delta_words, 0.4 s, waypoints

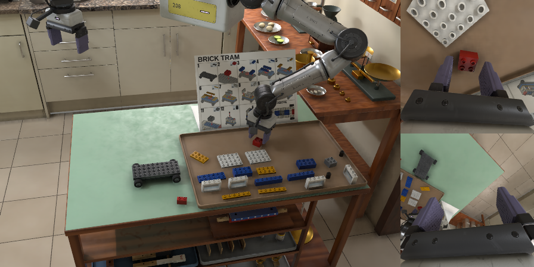R -375 521 1100, 0 100 0, -88 0 47, 94. L 257 914 1179, 1 100 0, -82 0 57, 48. Base. Camera 958, 2 61 79, 100 -4 0

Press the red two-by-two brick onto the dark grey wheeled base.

R right 0 L down 19
